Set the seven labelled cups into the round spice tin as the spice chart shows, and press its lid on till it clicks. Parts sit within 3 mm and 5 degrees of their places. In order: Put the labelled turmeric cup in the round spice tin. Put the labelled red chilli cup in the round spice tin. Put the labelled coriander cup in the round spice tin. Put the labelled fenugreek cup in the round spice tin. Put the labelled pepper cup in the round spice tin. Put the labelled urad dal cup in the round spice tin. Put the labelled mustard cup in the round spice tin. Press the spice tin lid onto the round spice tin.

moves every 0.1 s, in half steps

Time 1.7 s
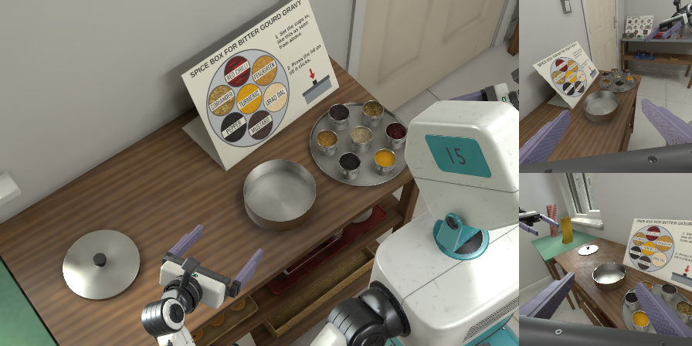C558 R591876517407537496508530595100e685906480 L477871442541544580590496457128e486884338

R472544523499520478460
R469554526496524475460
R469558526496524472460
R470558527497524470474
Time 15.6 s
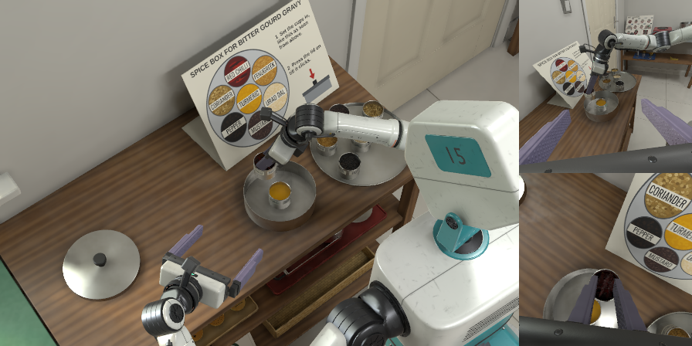C558 R494921525461590520546500589029e593877507 L477871442541544580590496457128e486884338

hold
hold
R500508500
R500516500
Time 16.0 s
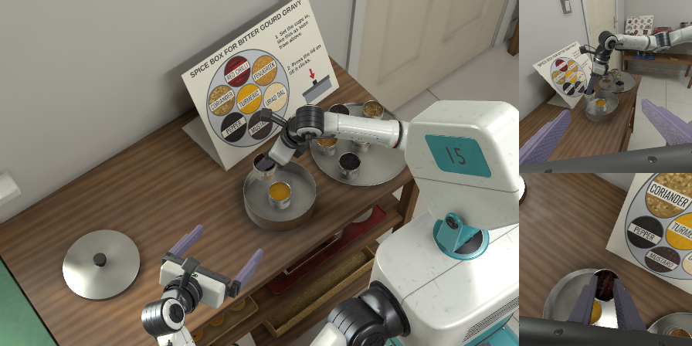C558 R493923525461590520546500589029e593878507 L477871442541544580590496457128e486884338

R502524501
R502530501
R502538501
R500542500
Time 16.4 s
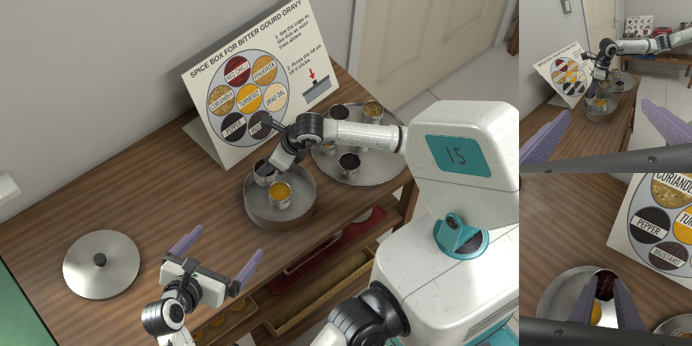C558 R494929525461590520546500589029e594880506 L477871442541544580590496457128e486884338

R500540500
R501534498
R500524500
R500514500
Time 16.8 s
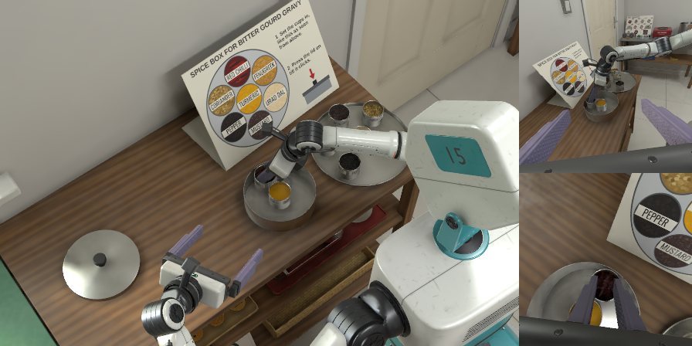C558 R494936525461590520546500589029e595883505 L477871442541544580590496457128e486884338

R501506498
hold
R500500500
R499498502500500500495
hold
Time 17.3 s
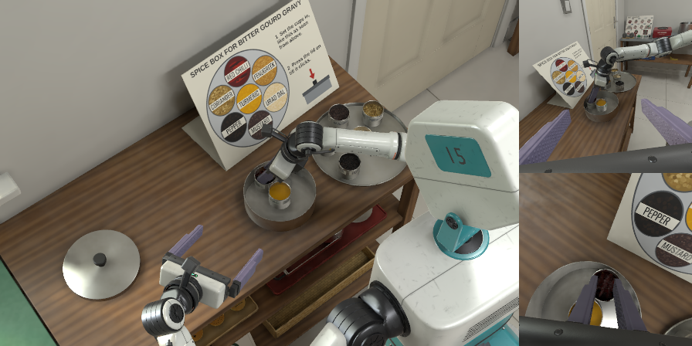C558 R494937525461590520546500589029e595884504 L477871442541544580590496457128e486884338

hold
hold
hold
hold
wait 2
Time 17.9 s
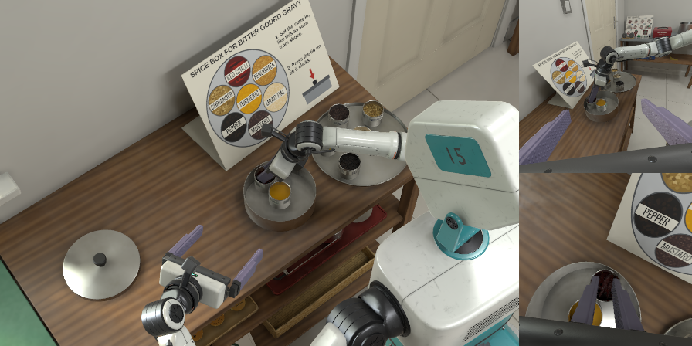C558 R494937525461590520546500589024e595884505 L477871442541544580590496457128e486884338

R500488500500500500492
R502474501
R510458506500504500500
R524452514500510500500e512492514
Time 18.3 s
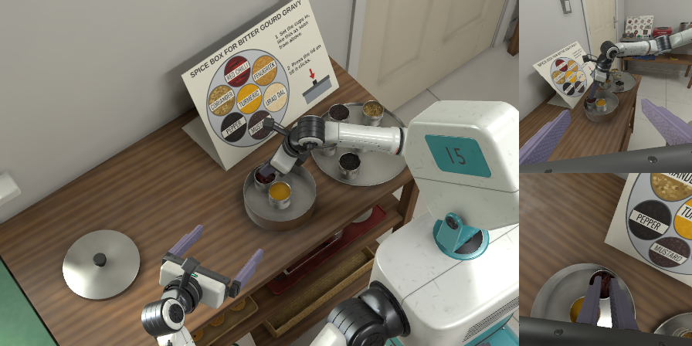C558 R495930526461590521548500588016e595882506 L477871442541544580590496457128e486884338

R547452530500514500500e530498525
R569462545500518500500
R581476555500518500500
R585490557498518499500
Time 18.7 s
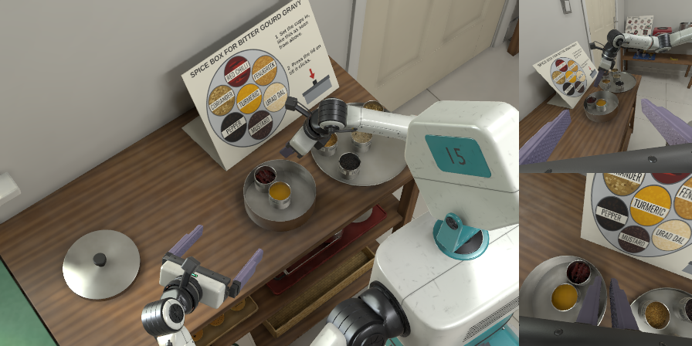C558 R510923536464589526559500581016e605882513 L477871442541544580590496457128e486884338

R586498558499518497500
R587502556501518498500
R587502556500518500500
R587500556500518500500
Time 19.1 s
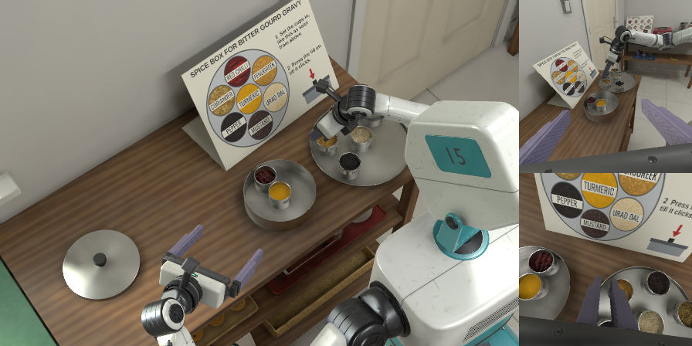C558 R529923548467589531569500572016e621884518 L477871442541544580590496457128e486884338

R587500556500518500500e564508510
R587502556500518500500
R586504558498518499500
R586504558501518498500
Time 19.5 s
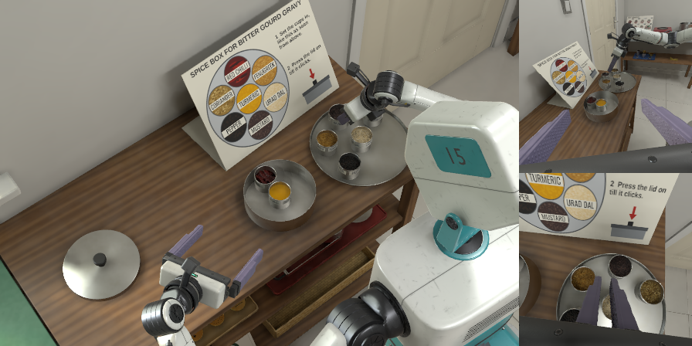C558 R548923561472589535578501562016e636885520 L477871442541544580590496457128e486884338

R586508555501518498500
R584512554500518500500
R572518547500516500500
R556520535500512500500
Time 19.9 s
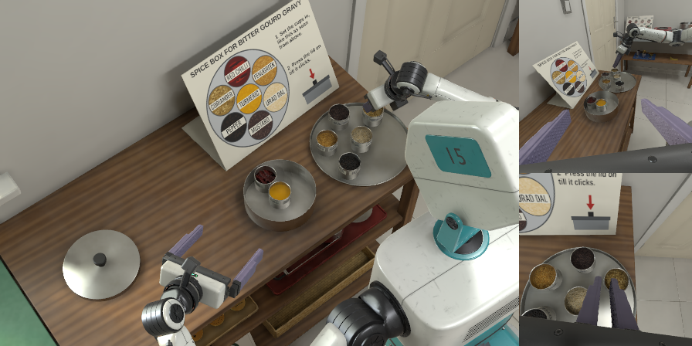C558 R564926570476589538585500553016e648885519 L477871442541544580590496457128e486884338

R536520521501508498500
R520518514501506498500
R508510507
hold
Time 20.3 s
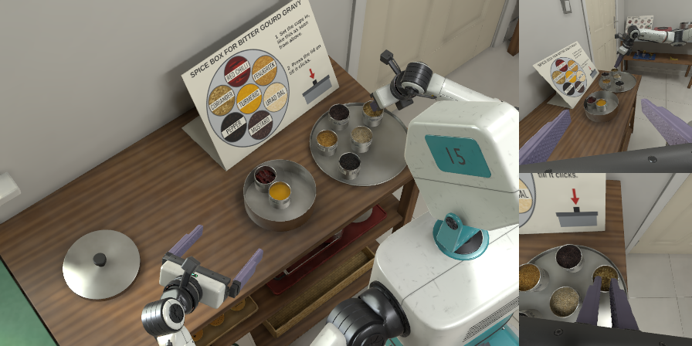C558 R569929574478589539587500549016e651885518 L477871442541544580590496457128e485884338

hold
R495512509
R490526517
R490532517
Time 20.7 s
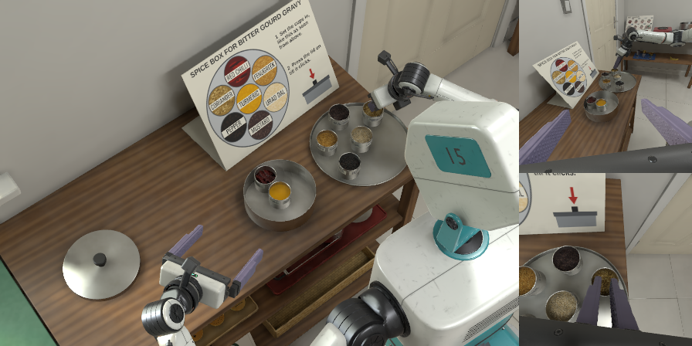C558 R568932576478589539587500549016e650886518 L477871442541544580590496457128e485884338

R493532512
R498526508
R498516503499500502515
R499506502
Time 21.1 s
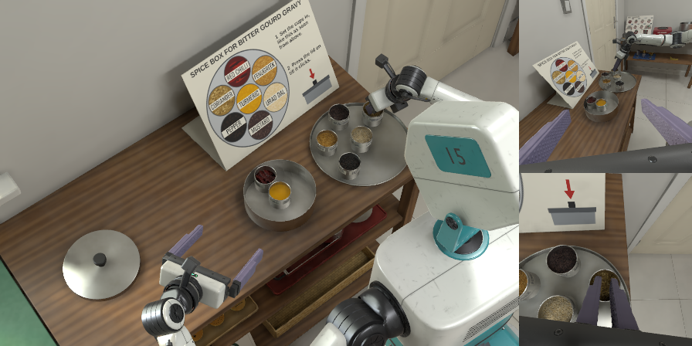C558 R567937578478589539587500549016e648888518 L477871442541544580590496457128e485884338

hold
hold
hold
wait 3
R499488497
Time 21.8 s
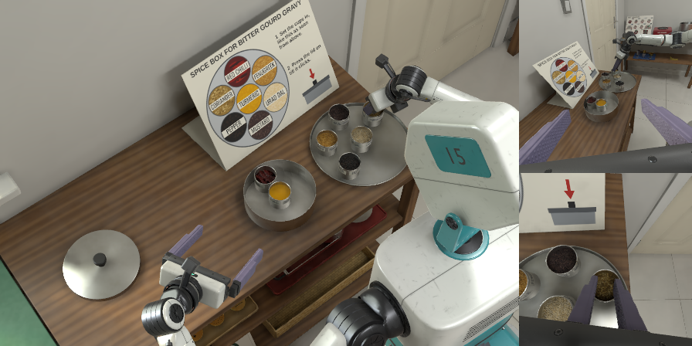C558 R567937578478589539587500549029e649888518 L477871442541544580590496457128e485884338

R498474496500496500500
R491456495500492500500
R484442488500490500500
R468430472500486500500
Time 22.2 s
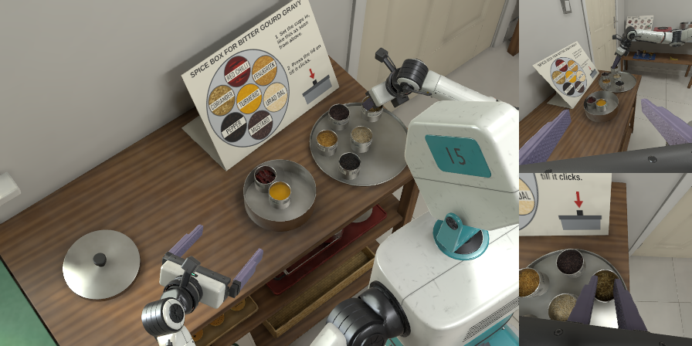C558 R565929576476589538585500553029e648885519 L477871442541544580590496457128e485884338

R449430456500482500500
R431452443500482500500
R422478435501482498500
R415492431500482500500
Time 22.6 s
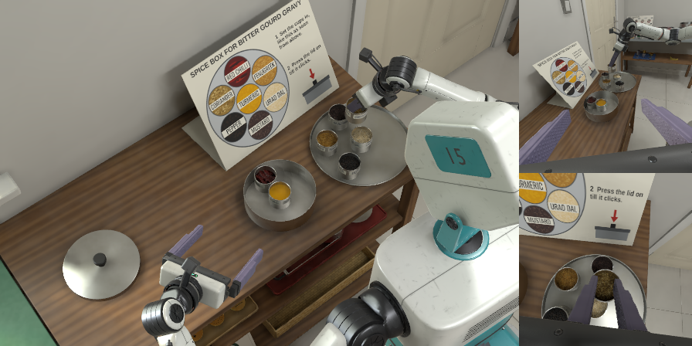C558 R552918564471589534577500564029e639882521 L477871442541544580590496457128e485884338

R415496431500482500500
R416498429500482500500
R417500428500482500500
R416500429499482502500e436506483
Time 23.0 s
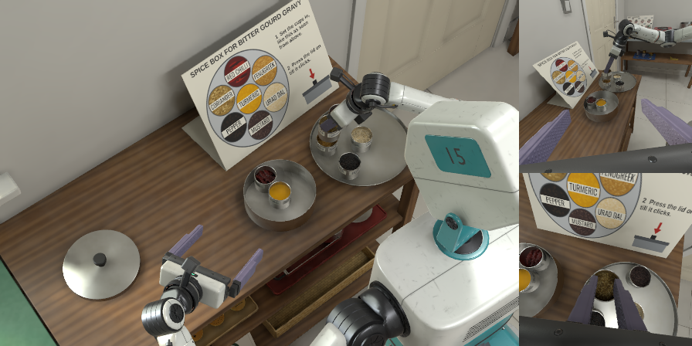C558 R533918549467590530567499574029e626882520 L477871442541544580590496457128e485884338

R416500429499480502500e435504480
R416500429500480500500e435500480
R416498429500482500500
R417498428499482502500
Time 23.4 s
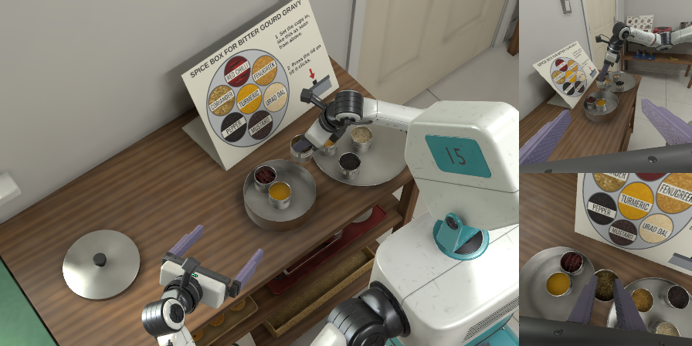C558 R515918534464590525556500583029e611882515 L477871442541544580590496457128e485884338

R419498429501482503500
R418500430502482501500
R420504432500482500500
R431506440499484502500
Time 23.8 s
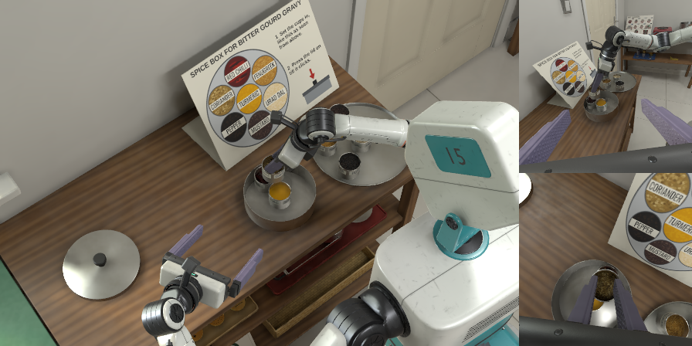C558 R497918519460590520544500590029e596879508 L477871442541544580590496457128e485884338

R447512452499488502500
R464514470501492503500
R478514482502494501500
R491508492500496500500
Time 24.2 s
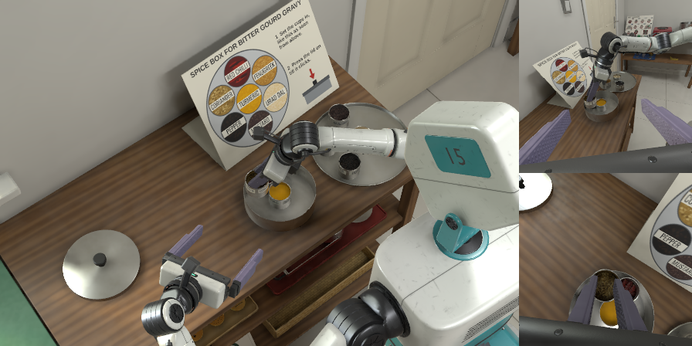C558 R488921511459589517538500593029e589878503 L477871442541544580590496457128e485884338

hold
hold
hold
R501508498
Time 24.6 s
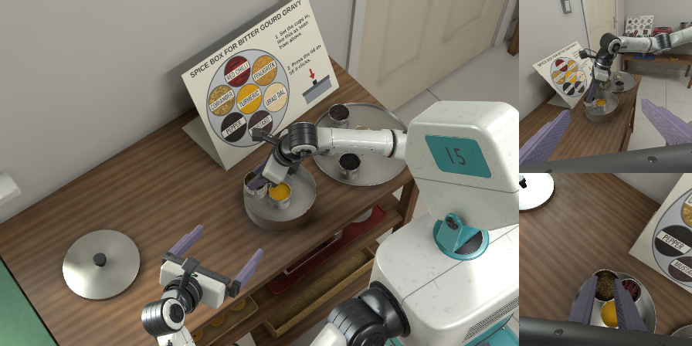C558 R488921511458589517537500593029e589878503 L477871442541544580590496457128e485884338

R501516498
R502524501
R502530501
R500538500
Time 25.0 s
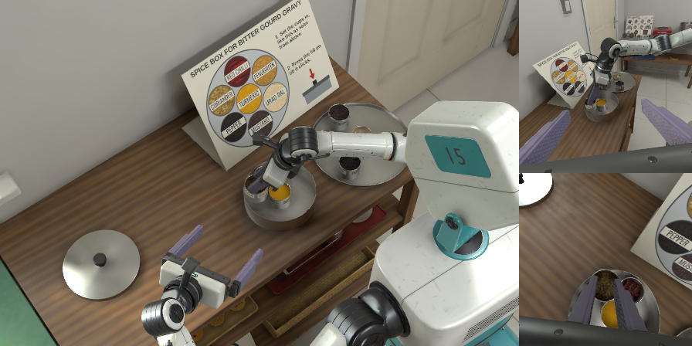C558 R488926511458589517537500593029e590880503 L477871442541544580590496457128e485884338

R500542500
R500540500
R500534500
R500524500
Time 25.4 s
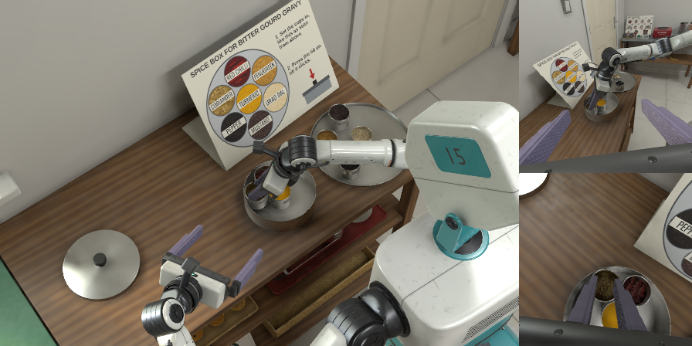C558 R488935511458589517537500593029e591883501 L477871442541544580590496457128e485884338

R501514498
R500506500
hold
hold
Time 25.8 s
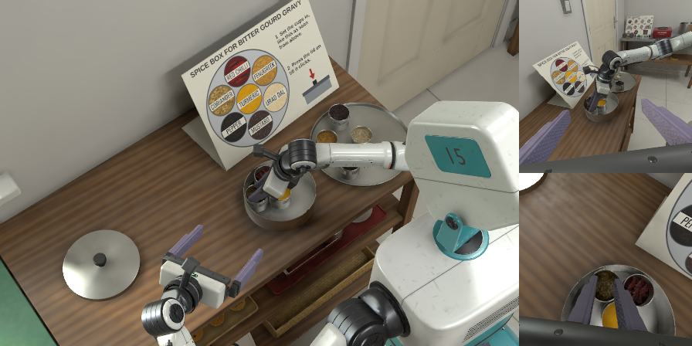C558 R488937511458589517537500593029e591884501 L477871442541544580590496457128e485884338

R500498500500500500495
hold
hold
hold
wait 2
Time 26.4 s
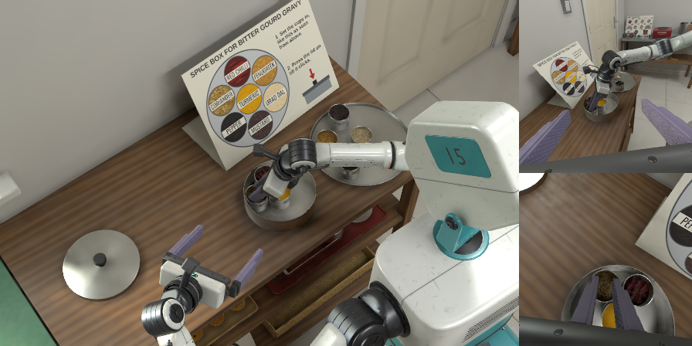C558 R488937511458589517537500593024e591884501 L477871442541544580590496457128e485884338

R500488500500500500492e499502497
R502474501500502500500
R510462506500504500500
R522454518500508500500
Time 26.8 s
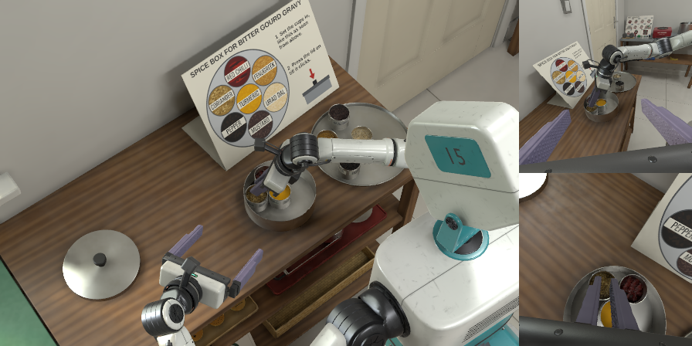C558 R489930512459589518539500592016e591883502 L477871442541544580590496457128e485884338

R542456534500512500500
R561464550498516499500
R572480559498516499500
R575492561500516500500
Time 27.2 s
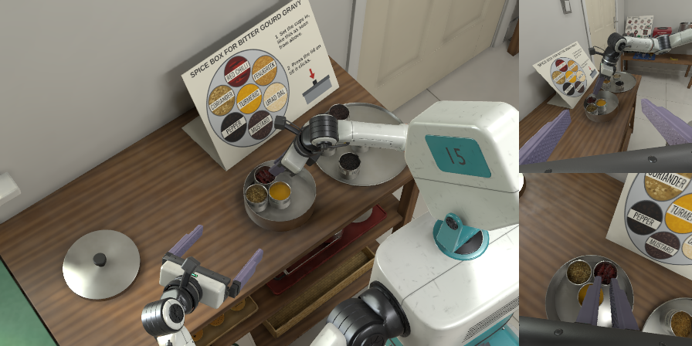C558 R503924523461589522549500587016e600883509 L477871442541544580590496457128e486884338

R575500561500516500500
R575502561499516497500
R574504560499516497500
R574504560498518499500e558510516
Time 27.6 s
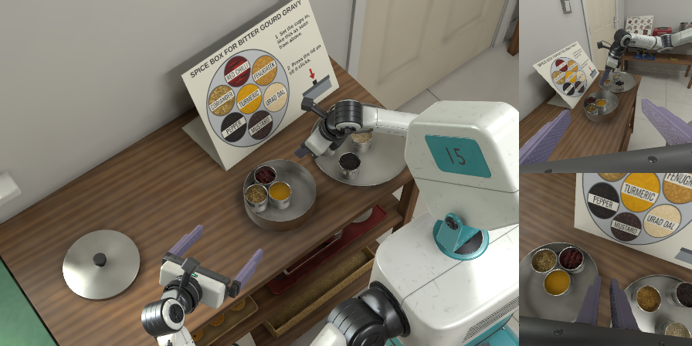C558 R517924534463589526558500581016e614885515 L477871442541544580590496457128e486884338

R576508559498516499500e560512512
R575510558501516498500
R563514551501514498500
R548516540500510500500
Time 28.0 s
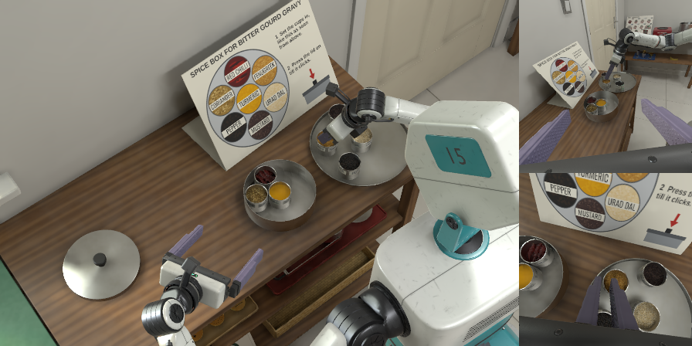C558 R533926547467590530568500574016e627887518 L477871442541544580590496457128e486884338

R531516526500508500500
R520514514
R508508507
hold
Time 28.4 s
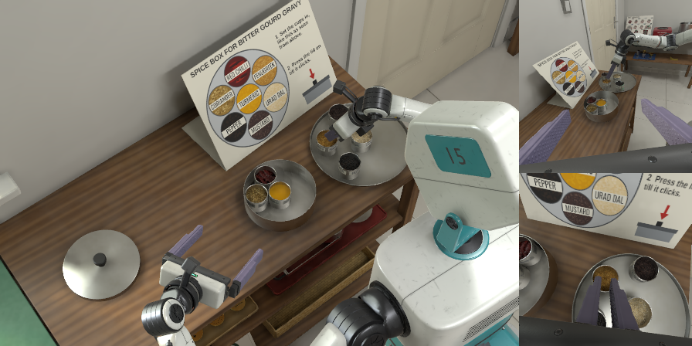C558 R538929550468590531570500571016e631887518 L477871442541544580590496457128e486884338

hold
hold
R493512508
R485524514
R485532514498500499500
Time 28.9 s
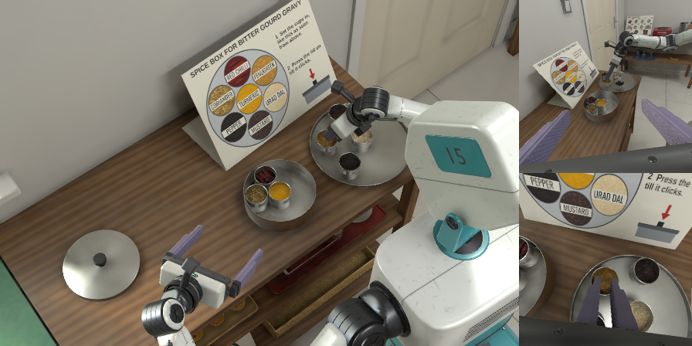C558 R536932552468590531570500571016e630888518 L477871442541544580590496457128e486884338

R489532510
R495526504
R497516501502500501515
R500508500
